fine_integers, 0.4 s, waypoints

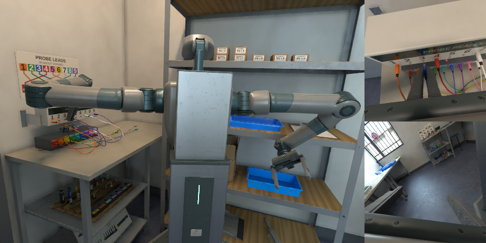R -118 -427 820, -89 31 -33, 45 66 -60, 128. L 328 735 983, 19 46 -87, 92 -40 -1, 10. Base. Camera -889 128 1235, 98 -7 -20, -6 -100 4
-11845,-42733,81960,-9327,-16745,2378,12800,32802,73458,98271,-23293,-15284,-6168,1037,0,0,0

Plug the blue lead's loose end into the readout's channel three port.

-11881,-42777,81930,-9322,-16740,2374,12800,33524,75666,98266,-23326,-15351,-6243,0,-3,-2,0
